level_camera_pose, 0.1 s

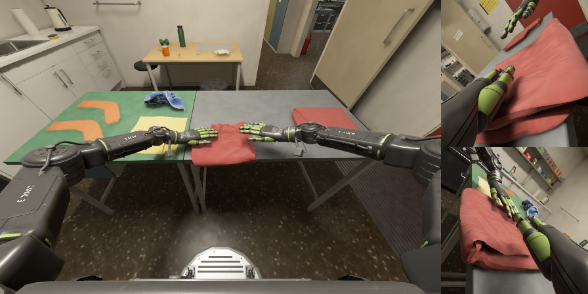R 165 496 458, -39 90 18, -82 -43 38, 29, tips 56 104 75, 27 143 97, 4 153 102, -18 145 98, -40 123 85. L -95 550 489, 37 91 16, -83 41 -38, 30, tips 56 -104 74, 27 -143 97, 5 -154 102, -18 -145 97, -40 -123 85. Base. Head 0 48. Camera 1327, 0 74 67, 100 0 0
R541624364461590518418457538029t500500500i500500500m500500500r500500500l500500500 L476637372537591516417541462030t500500500i500500500m500500500r500500500l500500500 B500500500 E500500

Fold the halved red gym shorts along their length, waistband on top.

L476638372538591516417541462030i500500499
